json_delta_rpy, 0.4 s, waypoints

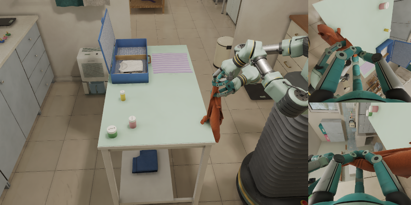R 604 -20 1053, 91 38 -17, -33 40 -85, 1, tips 0 -9 147, 6 0 147, -9 5 148. L 614 -14 1128, 51 -19 -84, 85 22 47, 0, tips 0 0 145, 9 2 146, 1 -13 146. Base. Camera 944 952 1855, -2 -75 -66, -100 4 -1

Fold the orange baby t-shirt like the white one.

{"right": {"position": {"x": -1.8, "y": 1.1, "z": 0.8}, "rotation": {"roll": 0.0, "pitch": -0.1, "yaw": 0.0}, "grip": 0.33, "thumb": {"thumb_x": 0.0, "thumb_y": 31.4, "thumb_z": -23.8}, "index": {"index_x": -36.4, "index_y": -17.6, "index_z": -37.8}, "middle": {"middle_x": 40.5, "middle_y": -23.0, "middle_z": -39.8}}, "left": {"position": {"x": -1.7, "y": 0.3, "z": 4.7}, "rotation": {"roll": 0.0, "pitch": -0.1, "yaw": 0.0}, "grip": 0.34, "thumb": {"thumb_x": 0.0, "thumb_y": -26.9, "thumb_z": -21.1}, "index": {"index_x": -38.4, "index_y": 14.7, "index_z": -35.1}, "middle": {"middle_x": 29.3, "middle_y": 30.8, "middle_z": -35.8}}, "base": {"forward": -0.1, "left": 0.0, "turn_left": 0.0}}
